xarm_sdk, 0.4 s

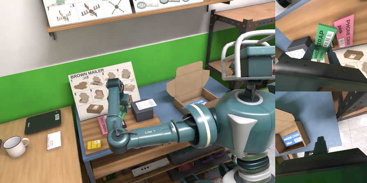R 421 -269 943, 26 13 -96, 0 -99 -13, 0. L 417 459 919, 24 -13 -96, 52 85 2, 44. Base. Camera -502 587 1630, 81 -20 -54, -29 -95 -8
right.set_servo_cartesian([421.4, -269.0, 943.2, -172.3, -14.9, -1.9])
right.set_gripper_position(0)
left.set_servo_cartesian([417.1, 458.7, 918.9, 179.1, 15.6, 148.5])
left.set_gripper_position(337)
base.move(0.0, 0.0, 0.0)

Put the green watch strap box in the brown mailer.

right.set_servo_cartesian([421.4, -269.0, 943.2, -172.2, -15.0, -1.9])
left.set_servo_cartesian([388.6, 333.2, 914.2, 180.0, 15.6, 128.3])
left.set_gripper_position(304)
base.move(0.0, -0.1, 0.0)
